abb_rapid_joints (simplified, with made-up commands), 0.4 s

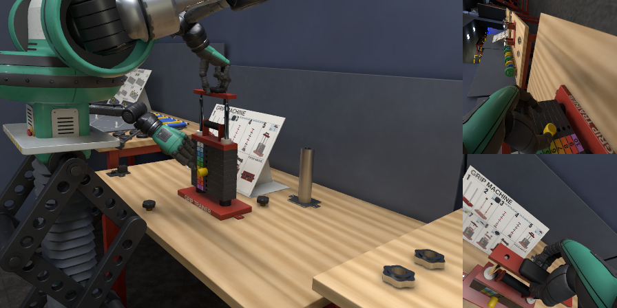R joints 111 15 -102 107 68 -81 95, 440 64 368, 0 -1 -100, 100 0 0, 24, tips 14 27 124, 24 66 125, 5 66 125, -11 43 56, -22 42 51. L joints 1 51 -45 132 18 -38 -39, 345 62 146, 67 2 -74, -1 100 1, 24, tips 15 -20 124, 15 -73 126, 7 -44 74, -10 -40 66, -21 -39 59. Torso joints 347. Base. Camera -227 -940 483, 57 78 -25, 81 -59 2
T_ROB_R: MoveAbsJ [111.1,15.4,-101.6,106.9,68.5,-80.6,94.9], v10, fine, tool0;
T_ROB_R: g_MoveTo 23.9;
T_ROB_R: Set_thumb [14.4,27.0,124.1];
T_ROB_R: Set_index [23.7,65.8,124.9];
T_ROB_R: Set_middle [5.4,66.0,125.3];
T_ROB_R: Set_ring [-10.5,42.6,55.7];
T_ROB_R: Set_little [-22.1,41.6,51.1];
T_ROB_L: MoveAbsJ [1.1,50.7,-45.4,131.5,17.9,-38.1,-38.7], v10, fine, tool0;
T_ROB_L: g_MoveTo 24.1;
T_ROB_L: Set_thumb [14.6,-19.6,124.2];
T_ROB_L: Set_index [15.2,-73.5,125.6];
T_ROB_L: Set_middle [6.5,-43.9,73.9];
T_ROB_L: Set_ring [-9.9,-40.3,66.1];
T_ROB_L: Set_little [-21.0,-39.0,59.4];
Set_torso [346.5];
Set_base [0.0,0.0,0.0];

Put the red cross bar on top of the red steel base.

T_ROB_R: MoveAbsJ [111.0,15.5,-101.7,107.2,68.2,-80.6,95.1], v10, fine, tool0;
T_ROB_R: g_MoveTo 9.4;
T_ROB_R: Set_thumb [18.0,59.9,111.1];
T_ROB_R: Set_index [21.8,50.5,120.2];
T_ROB_R: Set_middle [5.4,49.4,118.3];
T_ROB_R: Set_ring [-10.8,42.9,55.4];
T_ROB_R: Set_little [-21.4,40.7,51.8];
T_ROB_L: MoveAbsJ [1.1,50.7,-45.4,131.6,17.8,-38.1,-38.7], v10, fine, tool0;
T_ROB_L: g_MoveTo 24.3;
T_ROB_L: Set_thumb [14.7,-19.2,124.2];
T_ROB_L: Set_index [14.5,-73.6,125.6];
T_ROB_L: Set_middle [6.5,-43.7,73.6];
T_ROB_L: Set_ring [-10.1,-40.1,65.6];
T_ROB_L: Set_little [-20.7,-39.1,59.6];
Set_base [0.0,0.1,0.0];
